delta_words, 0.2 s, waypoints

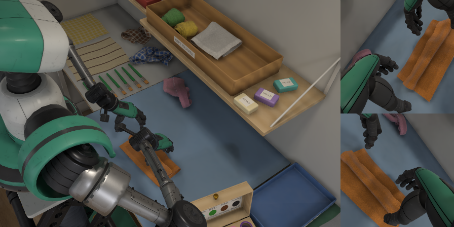R -45 1018 700, -5 100 -7, 56 8 83, 73, tips 15 2 125, 21 91 125, 5 90 125, -13 90 122, -28 93 108. L -153 1013 824, -3 100 -2, -98 -3 -20, 81, tips 15 1 125, 21 -94 126, 4 -97 125, -12 -95 121, -27 -93 108. Base. Camera 1092, 1 75 67, 100 -1 0

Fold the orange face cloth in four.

R left 1 down 2 away 21 tipnear 1 cw 7 close 18t500510500i500489500m499491500r500491500l500491501 L left 1 up 4 away 18 ccw 2 tipright 1 close 7t500497500i500503500m500505500r500505500l500503501 B500500500
